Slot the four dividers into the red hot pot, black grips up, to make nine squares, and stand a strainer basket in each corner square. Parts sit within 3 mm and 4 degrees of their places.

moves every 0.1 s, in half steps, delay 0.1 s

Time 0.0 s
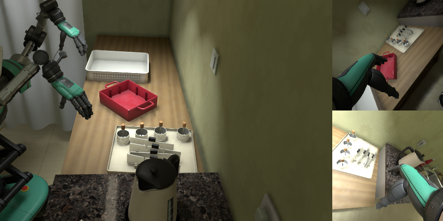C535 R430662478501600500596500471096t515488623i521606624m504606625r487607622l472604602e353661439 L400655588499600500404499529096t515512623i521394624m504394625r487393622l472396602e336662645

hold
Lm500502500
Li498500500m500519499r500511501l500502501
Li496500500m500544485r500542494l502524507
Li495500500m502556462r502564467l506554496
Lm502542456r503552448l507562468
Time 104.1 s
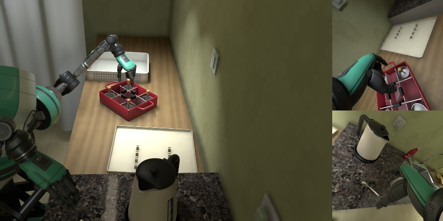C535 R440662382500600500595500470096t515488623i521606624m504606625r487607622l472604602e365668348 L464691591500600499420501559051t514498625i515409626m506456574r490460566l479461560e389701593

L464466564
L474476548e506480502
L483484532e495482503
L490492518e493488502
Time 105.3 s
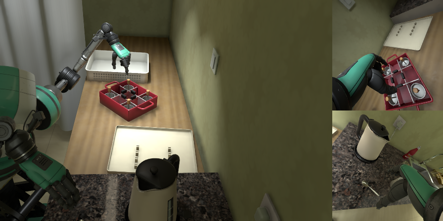C535 R440662382500600500595500470096t515488623i521606624m504606625r487607622l472604602e365668348 L457684605500600499420500559052t514499624i515408626m506456574r490460566l479461560e391695594

hold
hold
hold
hold
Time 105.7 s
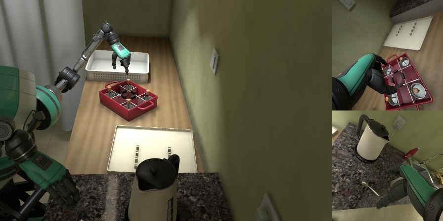C535 R440662382500600500595500470096t515488623i521606624m504606625r487607622l472604602e365668348 L457684605500600499420500559052t514499624i515408626m506456574r490460566l479461560e391695594

done
